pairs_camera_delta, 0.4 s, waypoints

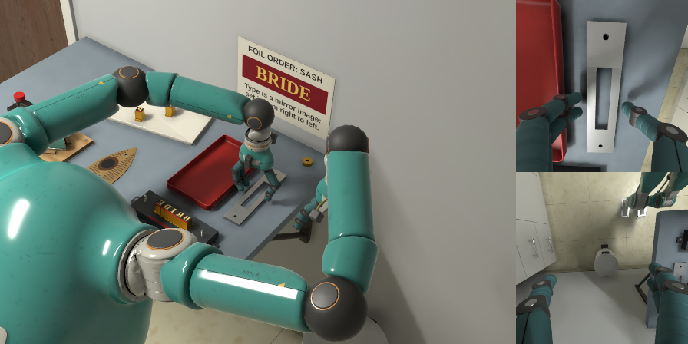R 145 126 1313, -3 73 68, -80 -43 43, 126, tips 0 -75 146, 12 74 147, -12 74 147. L -6 43 1677, -3 74 68, 82 40 -40, 55, tips 0 37 145, 12 -36 147, -12 -36 146. Base. Camera 1207, 3 -73 -68

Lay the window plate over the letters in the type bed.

R: position x=+0 y=+0 z=+0 | L: position x=+2 y=+9 z=+9 rotation rx=+0.0 ry=-0.1 rz=-0.2 grip=-8 thumb thumb_x=+0 thumb_y=-4 thumb_z=+0 index index_x=+0 index_y=+4 index_z=+0 middle middle_x=+0 middle_y=+4 middle_z=+0 | base forward=+0 left=+0 turn_left=+0.0
